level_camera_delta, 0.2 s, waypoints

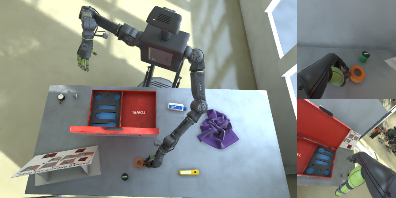R -324 1055 695, 0 100 0, -35 0 -93, 96, tips 15 -12 123, 21 106 124, 4 106 125, -13 107 122, -28 104 102. L 7 1412 152, -74 67 -5, -7 0 100, 0, tips 15 -37 123, 17 -57 124, 6 -44 68, -10 -40 60, -21 -40 54. Base. Camera 2278, 2 92 40, 100 -2 0

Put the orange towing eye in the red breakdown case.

R501499502500500500500 L570440500499512500500t501491497i501509497m500500497r500499497l500499497 B500500500
